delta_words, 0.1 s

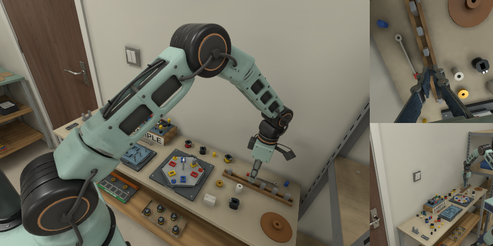R 296 572 498, 0 100 0, -50 0 -87, 9. Base. Camera 1467, 3 56 83, 100 -6 0

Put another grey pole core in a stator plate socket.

R left 14 up 27 away 2 tipaway 0 close 9 B500500500
